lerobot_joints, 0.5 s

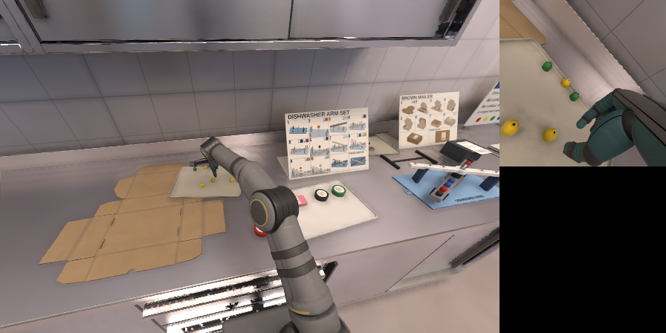R joints -7 48 23 52 -39 51 37, 667 167 55, 1 0 -100, 100 -6 1, 13, tips 12 21 104, 13 57 105, 5 37 62. Torso joints 462. Base. Camera 25 142 564, 78 -16 -61, -20 -98 0
{"j1.pos": -6.6, "j2.pos": 48.1, "j3.pos": 23.1, "j4.pos": 52.0, "j5.pos": -38.9, "j6.pos": 50.9, "j7.pos": 37.2, "grip.pos": 16, "thumb_x.pos": 12.4, "thumb_y.pos": 21.4, "thumb_z.pos": 104.3, "index_x.pos": 12.8, "index_y.pos": 57.2, "index_z.pos": 105.2, "middle_x.pos": 5.2, "middle_y.pos": 36.8, "middle_z.pos": 62.3, "t1.pos": 462.0, "forward.pos": 0.0, "left.pos": 0.0, "turn_left.pos": 0.0}

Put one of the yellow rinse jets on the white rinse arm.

{"j1.pos": -8.6, "j2.pos": 50.1, "j3.pos": 21.9, "j4.pos": 52.7, "j5.pos": -40.1, "j6.pos": 48.5, "j7.pos": 39.5, "grip.pos": 16, "thumb_x.pos": 12.5, "thumb_y.pos": 21.3, "thumb_z.pos": 104.4, "index_x.pos": 12.1, "index_y.pos": 58.1, "index_z.pos": 105.7, "middle_x.pos": 5.6, "middle_y.pos": 36.8, "middle_z.pos": 62.5, "t1.pos": 462.0, "forward.pos": 0.0, "left.pos": 0.1, "turn_left.pos": 0.0}
